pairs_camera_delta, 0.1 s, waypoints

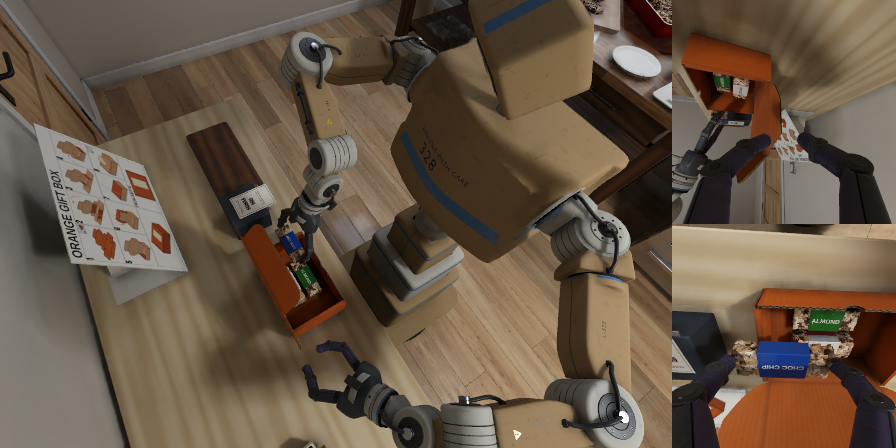R -114 46 874, -37 60 71, 52 77 -37, 101, tips 0 -60 147, 0 57 147. L -40 268 662, -70 -16 69, -57 72 -41, 28, tips 0 23 146, 0 -22 147. Base. Camera 1781, 6 -47 -88

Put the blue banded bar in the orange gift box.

R: position x=+31 y=+47 z=-7 rotation rx=-0.5 ry=+0.7 rz=+1.9 grip=-15 thumb thumb_x=+0 thumb_y=+8 thumb_z=+1 index index_x=+0 index_y=-13 index_z=+1 | L: position x=+0 y=+0 z=+0 rotation rx=+0.0 ry=+0.1 rz=+0.0 thumb thumb_x=+0 thumb_y=+0 thumb_z=+0 index index_x=+0 index_y=+0 index_z=+0 | base forward=+1 left=-1 turn_left=+0.0
